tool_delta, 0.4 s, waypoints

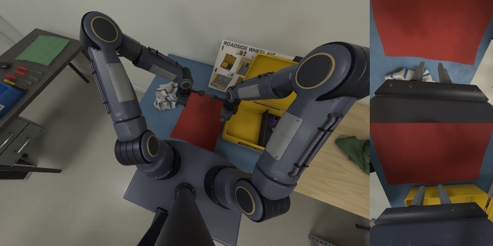R 216 674 326, 0 100 0, 34 0 94, 34. L -1 674 406, 0 100 1, -34 1 -94, 34. Base. Head 21 67. Camera 786, 0 92 39, 100 0 0

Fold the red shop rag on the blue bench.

R500503598500500501500 L500497598499500500500 B500500500
